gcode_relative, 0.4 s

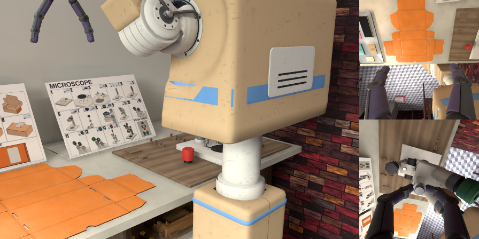R 312 -283 324, 1 0 -100, -98 -18 -1, 20, tips 0 -18 145, 0 19 145. L 350 291 438, 0 0 -100, 0 -100 0, 126, tips 0 75 146, 0 -74 147. Base. Camera -500 713 452, 70 -68 -24, -70 -72 1

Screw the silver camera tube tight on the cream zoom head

T1 G91 G1 X0.3 Y0.7 Z-3.9 A0.3 B0.2 C-41.2 S28.4
T1 M100 (thumb) 0.0 -28.3 11.1
T1 M100 (index) 0.0 39.2 18.2
T2 G91 G1 X0.1 Y0.6 Z-0.1
